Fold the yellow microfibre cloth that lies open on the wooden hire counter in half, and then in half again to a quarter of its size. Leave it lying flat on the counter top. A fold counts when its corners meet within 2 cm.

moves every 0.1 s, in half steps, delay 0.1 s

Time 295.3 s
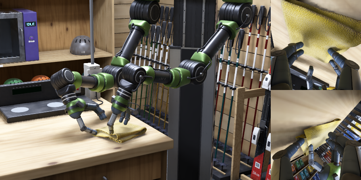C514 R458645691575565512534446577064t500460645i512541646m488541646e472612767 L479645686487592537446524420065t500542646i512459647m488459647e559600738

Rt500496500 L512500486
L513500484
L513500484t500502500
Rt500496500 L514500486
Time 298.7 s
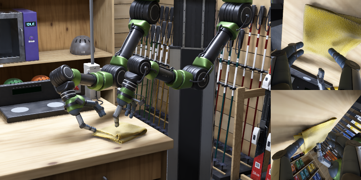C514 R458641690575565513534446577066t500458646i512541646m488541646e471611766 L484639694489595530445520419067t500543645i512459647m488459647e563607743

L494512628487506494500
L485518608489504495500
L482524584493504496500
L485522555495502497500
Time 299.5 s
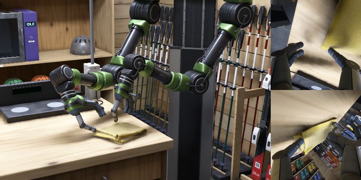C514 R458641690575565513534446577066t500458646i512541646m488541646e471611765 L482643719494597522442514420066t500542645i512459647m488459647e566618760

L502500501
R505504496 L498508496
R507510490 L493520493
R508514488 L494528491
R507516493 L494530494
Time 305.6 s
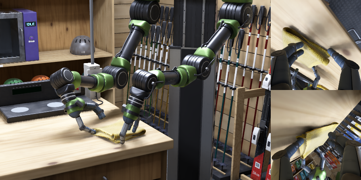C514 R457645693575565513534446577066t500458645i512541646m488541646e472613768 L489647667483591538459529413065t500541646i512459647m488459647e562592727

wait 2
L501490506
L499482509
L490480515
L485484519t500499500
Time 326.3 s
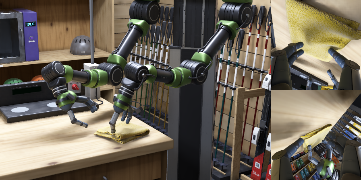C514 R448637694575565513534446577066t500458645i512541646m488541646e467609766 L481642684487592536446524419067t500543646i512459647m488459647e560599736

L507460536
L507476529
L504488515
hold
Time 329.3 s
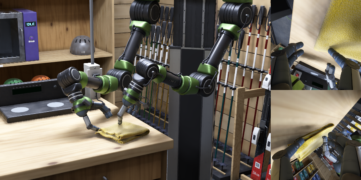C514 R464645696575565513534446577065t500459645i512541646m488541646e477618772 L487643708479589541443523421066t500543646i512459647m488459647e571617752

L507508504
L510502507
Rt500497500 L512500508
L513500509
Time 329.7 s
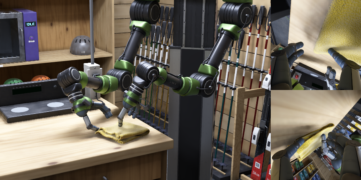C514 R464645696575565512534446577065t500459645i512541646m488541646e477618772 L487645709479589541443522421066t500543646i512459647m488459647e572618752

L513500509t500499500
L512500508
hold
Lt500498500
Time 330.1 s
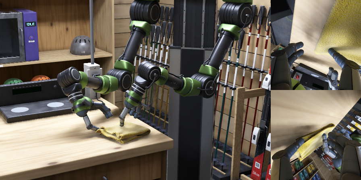C514 R464645696575565512534446577065t500459645i512541646m488541646e477618772 L489645710479589540443522421067t500543646i512459647m488459647e574619753

Rt500496500
Rt500496501
hold
R502498501
R501492503 Lt500497500
R497488508t500496500
R489486512t500496500
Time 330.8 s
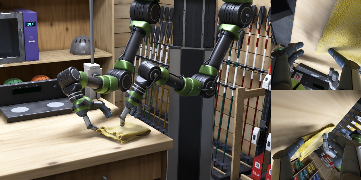C514 R464644696575565513534446577066t500458646i512541646m488541646e477618772 L489645710479589540443522421067t500543646i512459647m488459647e574620754

R482488519
R476490522
R468488522t500502499 L503496502
R462484518 L503490502
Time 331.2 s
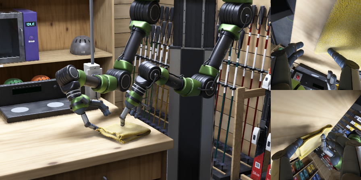C514 R461643699575565513534446577069t500455646i512541646m488541646e475618773 L489645710479589541443523421065t500541646i512459647m488459647e574620754

R453478509t500503499 L503478502
R449474497t500501500 L504462501t500500499
R451474484 L504446501
R460478478 L508434498t500501500
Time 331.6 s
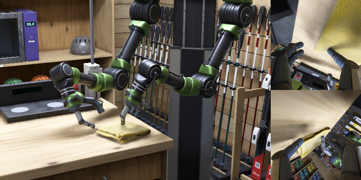C514 R454640700575565513534446577066t500458645i512541646m488541646e471615772 L489642710479589541443523421064t500540645i512459647m488459647e574619753

R474484478 L510440499t500502501
R486488486 L509458501
hold
hold
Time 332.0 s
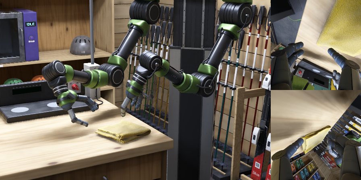C514 R448638697575565513534446577066t500457645i512541646m488541646e467610768 L490633710479589541443523421066t500542646i512459647m488459647e572617751

R503498502
hold
hold
hold
R513500499 L490502479499500497500
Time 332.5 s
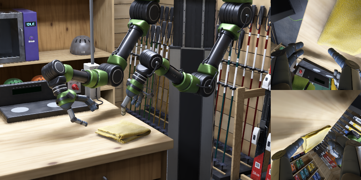C514 R448637697575565513534446577066t500457645i512541646m488541646e467610768 L490633710479589541443523421066t500543646i512459647m488459647e572617751

R523500494 L477506456498500496500
R540502491 L464514428496500492500
R551506486 L459520415494498491500
R555508486 L458526412495498489500
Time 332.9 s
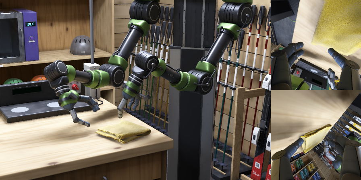C514 R452638696575565513534446577066t500457645i512541646m488541646e468611768 L486634703482590540443524421066t500543646i512459647m488459647e568614748

R554512488 L461530418494498491500
R544512491 L468530436496498492500
R532512495 L478528454494498494500
R519508496 L488518475
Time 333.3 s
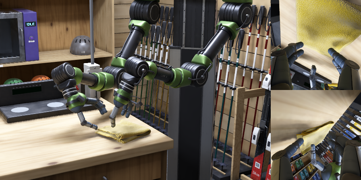C514 R459640693575565513534446577066t500457645i512541646m488541646e473613768 L480639690486592538445525420066t500543646i512459647m488459647e561603740

hold
hold
hold
hold
R502506501 L502504501
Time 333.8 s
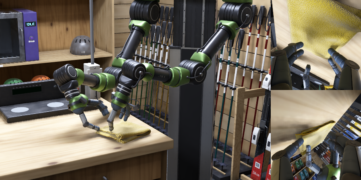C514 R461641693575565513534446577066t500457645i512541646m488541646e474614768 L478641688487592537446525419066t500543646i512459647m488459647e559600738

R502514501 L502510501
R502522501 L502514501
R502524501 L503512502
R503518502 L503512502
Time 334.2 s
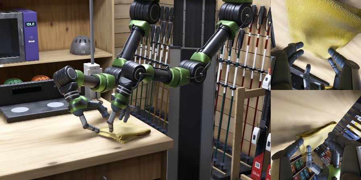C514 R461643693575565513534446577066t500457645i512541646m488541646e474614769 L478643687487592537446525419066t500543646i512459647m488459647e559600738

L504512501
hold
L507506497
L507502493
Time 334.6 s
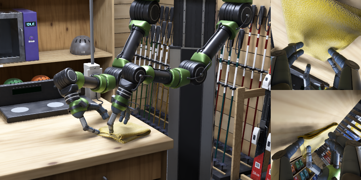C514 R461645693575565513534446577065t500458645i512541646m488541646e474615769 L478644687487592536446524419066t500542646i512459647m488459647e559600738

L511502488t500499499
L513500484
Rt500499501 L514500483
L514498483t500501500
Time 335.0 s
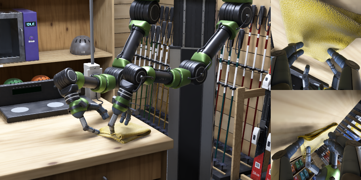C514 R461645693575565512534446577065t500459645i512541646m488541646e474615769 L479645685487592536446524419064t500540645i512459647m488459647e560600738

L514498483t500502500
L514498486
Rt500498500 L513498487t500503501
Rt500497500
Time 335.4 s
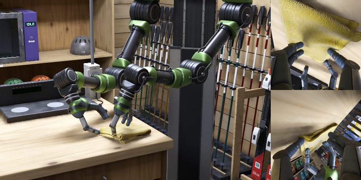C514 R461645693575565512534446577065t500459646i512541646m488541646e474615769 L481645683487592536446524419064t500541645i512459647m488459647e560599736

R502500501 Lt500503501
R502496501 L504500498
R499490502t500497500 L503500499500500500500
R492482502
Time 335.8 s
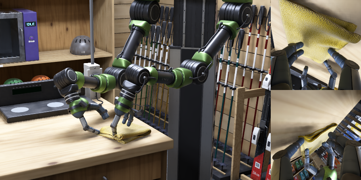C514 R461645693575565513534446577065t500458646i512541646m488541646e474615769 L482645682487592536446524419066t500542646i512459647m488459647e561599736

R482474502 Lt500502500
R469470503
R461468505t500501500 L503498502
R457470503 L503492502
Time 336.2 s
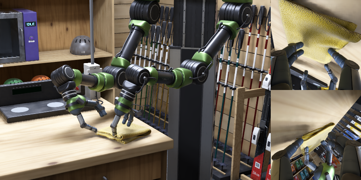C514 R457641693575565513534446577067t500456646i512541646m488541646e472613768 L482645682487592536446524419066t500542646i512459647m488459647e561599735

R460474502 L504484505
R470482502t500501500 L504472508
R483488501 L506460513
L508454524t500500499
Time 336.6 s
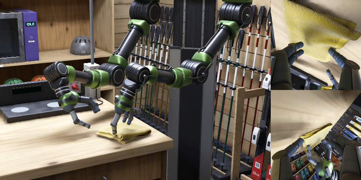C514 R451638693575565513534446577066t500457646i512541646m488541646e468609766 L482642682487592536446524419067t500544646i512459647m488459647e561599736

L510456536t500499500
R502496501 L508468532
Lt500499500
hold
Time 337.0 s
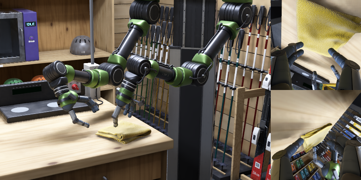C514 R450637693575565513534446577066t500457646i512541646m488541646e467609766 L483636686487592536446524419067t500543646i512459647m488459647e561602738

hold
L503498502
hold
hold
hold
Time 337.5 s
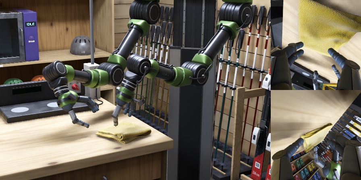C514 R450637693575565513534446577066t500457646i512541646m488541646e467609766 L483636687487592536446524419066t500542645i512459647m488459647e561602738

R513502513 L504500515501500503500
R522508524 L508500527502500504500
R538516533 L512502544503500507500
R550520533 L515504556504502508500
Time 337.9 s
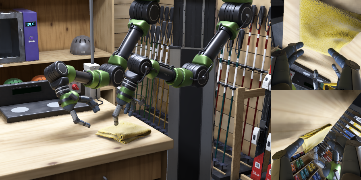C514 R452638695575565513534446577066t500457646i512541646m488541646e468610767 L484636689486592537446524420066t500542645i512459647m488459647e562603739

R556522528 L517506564503502509500
R554520520 L519508568504502508500
R546516507 L519512565504500508500
R536510497 L516516559504500508500
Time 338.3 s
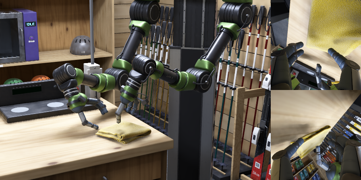C514 R460642699575565513534446577066t500457646i512541646m488541646e474616772 L486637699482590539444523420066t500542645i512459647m488459647e567610745

R528504490 L515518549
R523500487 L512518539502502504500
R518498488 L508516527
R514500490 L506516516
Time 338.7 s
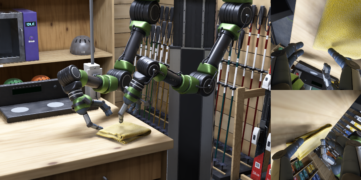C514 R464643697575565513534446577066t500458646i512541646m488541646e477618772 L488640706480589540443523421066t500542645i512459647m488459647e571616750

R511504495 L503512509502500501500
R507508497 L502510504
R504510501 L503508502
R503508502 L502506501
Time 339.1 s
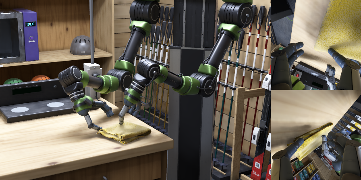C514 R465644696575565513534446577066t500458646i512541646m488541646e477618772 L488642708479589541443523421066t500542645i512459647m488459647e572618752

R503506502
hold
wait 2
L503504502
R503502502 L503508502
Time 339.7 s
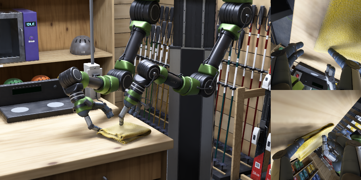C514 R465644696575565513534446577065t500459646i512541646m488541646e477618772 L488643708479589541443523421066t500542645i512459647m488459647e572618752

L503512502
L503510502
Rt500498499 L505506503
L508502506
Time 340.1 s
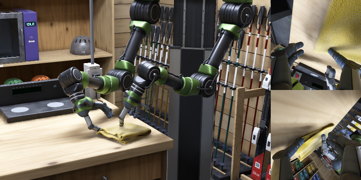C514 R465645696575565512534446577065t500459646i512541646m488541646e477618772 L488645708479589541443523421066t500542645i512459647m488459647e573618752

Rt500497500 L510500507
L512500508
L513500509
Rt500497501 L513500509500500500500
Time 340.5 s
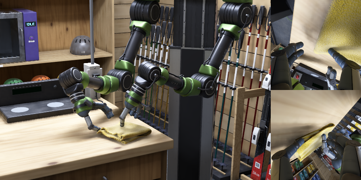C514 R465645696575565513534446577065t500459645i512541646m488541646e477618772 L489645709479589541443523421067t500543645i512459647m488459647e574619753

L512500508
Rt500496501 L510500507t500498501
hold
hold
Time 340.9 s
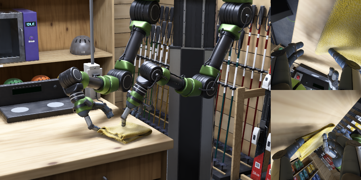C514 R465645696575565512534446577065t500459645i512541646m488541646e477618772 L491645710479589541443522421067t500544645i512459647m488459647e575620754

Lt500497500
L503500502
Rt500496500
hold
R502498501t500495500 Lt500497499
R501494503
R499490504
R494488508
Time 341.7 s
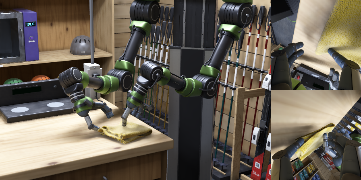C514 R465644696575565513534446577066t500458646i512541646m488541646e477618772 L491645710479589541443523421065t500541645i512459647m488459647e575620754

R489488512 Lt500499500
R484488516
R480488515t500501499
R474486514t500503499 L503496502
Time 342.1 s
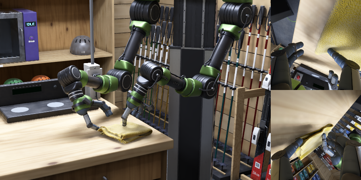C514 R464643697575565513534446577069t500454646i512541646m488541646e477618772 L491645710479589541443523421065t500541645i512459647m488459647e575620754

R467484507t500503500 L503492502t500500501
R458480498 L503488502
R452476489 L502482501t500501501
R452472482 L502476501
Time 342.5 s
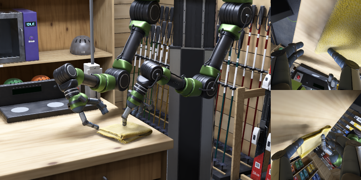C514 R460641699575565513534446577067t500457645i512541646m488541646e474616772 L491644710479589541443523421065t500541645i512459647m488459647e575620754

R461478483 L502466501
R473484489 L502456501
L502450501t500500499
L502448501
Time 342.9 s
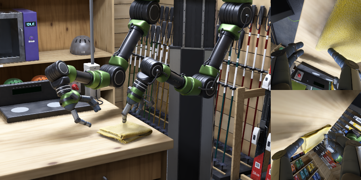C514 R451638696575565513534446577066t500457645i512541646m488541646e469611768 L491640710479589541443523421066t500542646i512459647m488459647e574619753

L503458502
hold
hold
hold
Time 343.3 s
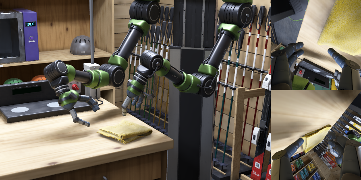C514 R451637696575565513534446577066t500457645i512541646m488541646e468611768 L491633710479589541443523421066t500542645i512459647m488459647e572618751

hold
R499472504496502502500t500496500i500505500m500504500 L508478506499500502500t500504500i500496500m500496500
R497446508491506503500 L513456509496500502500
R494420513486510503500t500488500i500512500m500512500 L521434512495500504500t500512500i500488500m500488500
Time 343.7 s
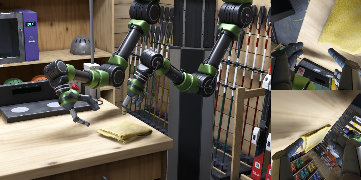C514 R450636696575565512535446577070t500456646i512543646m488542646e468611768 L491631710479589541443523421069t500544645i512457647m488457647e572618751

R492406516482512502500t500482500i500518500m500519500 L526424515494500506500t500518500i500482500m500482500
R486396522478514504500t500480501i500519501m500520501 L534418521493500507500t500524500i500476500m500476500
R481392525475516505500t500482501i500521500m500521500 L544414527492500509500t500520501i500479500m500479500
R476390529472520505500 L554412531490500508500t500512500
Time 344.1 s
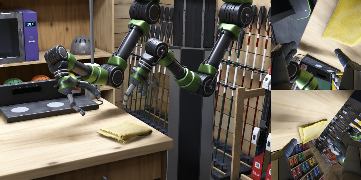C514 R448621698573568500541456579111t500435646i512563647m488563647e467612770 L495620712476590537442518420113t500566646i512435647m488435647e572617751

R473392533471520504500t500492499 L559414534490500508500t500506499m500494499
R474402531472518505500 L555422532490500508500i500499500
R479418527476514503500m500501500 L549436528493500507500
R489446517483510503500 L533458519
